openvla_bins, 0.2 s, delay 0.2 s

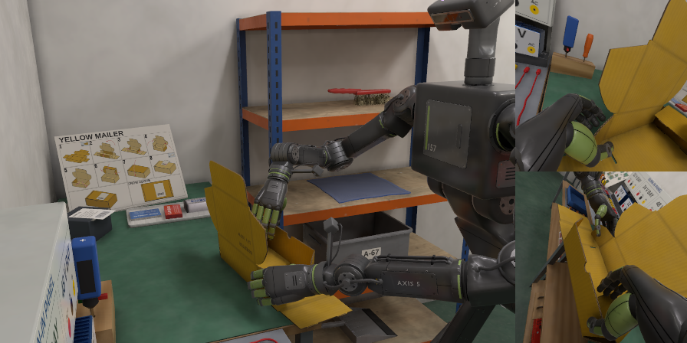R 40 163 1253, -11 96 25, -29 21 -93, 45, tips 15 17 124, 21 76 125, 4 78 126, -13 78 122, -28 79 109. L 24 241 1025, -30 29 91, 95 0 32, 36, tips 15 -23 124, 21 -75 125, 4 -72 125, -12 -73 122, -28 -75 109. Base. Camera 556, -3 -96 -27

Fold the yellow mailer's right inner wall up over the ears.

128 128 128 128 128 128 114 128 128 128 128 128 128 127 127 127 128 128 128 128 128 128 137 127 121 123 130 117 142 128 132 128 128 125 128 128 125 128 128 125 128 128 125 128 128 128 128
